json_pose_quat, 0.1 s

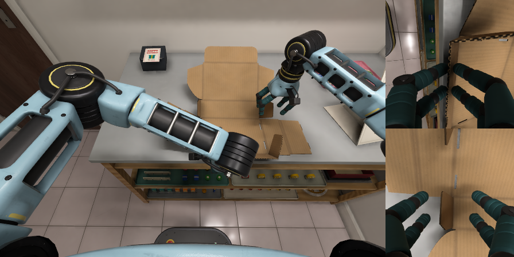R 533 -275 892, 0 0 -100, -3 100 0, 58, tips 19 -36 131, 19 38 132, -19 37 131, -19 -37 131. L 362 -78 851, 41 2 -91, 91 3 41, 5, tips 18 12 130, 19 -9 129, -19 -10 129, -19 10 129. Base. Head 1 55. Camera 126 -1 1340, 58 1 -82, 1 -100 0
{"right": {"position": [0.533, -0.275, 0.892], "rotation": [0.001, 0.016, -1.000, 0.001], "gripper": 0.058, "thumb": [0.019, -0.036, 0.131], "index": [0.019, 0.038, 0.132], "middle": [-0.019, 0.037, 0.131], "ring": [-0.019, -0.037, 0.131]}, "left": {"position": [0.362, -0.078, 0.851], "rotation": [0.146, 0.679, 0.703, 0.153], "gripper": 0.005, "thumb": [0.018, 0.012, 0.130], "index": [0.019, -0.009, 0.129], "middle": [-0.019, -0.010, 0.129], "ring": [-0.019, 0.010, 0.129]}, "base": [0.000, 0.000, 0.000], "head": [0.010, 0.954]}

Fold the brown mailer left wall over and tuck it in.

{"right": {"position": [0.533, -0.275, 0.880], "rotation": [0.000, 0.016, -1.000, 0.001], "gripper": 0.038, "thumb": [0.019, -0.029, 0.130], "index": [0.019, 0.027, 0.130], "middle": [-0.019, 0.027, 0.129], "ring": [-0.019, -0.027, 0.129]}, "left": {"position": [0.362, -0.077, 0.850], "rotation": [0.145, 0.679, 0.703, 0.153], "gripper": 0.017, "thumb": [0.018, 0.015, 0.131], "index": [0.019, -0.017, 0.132], "middle": [-0.019, -0.015, 0.131], "ring": [-0.019, 0.016, 0.132]}}
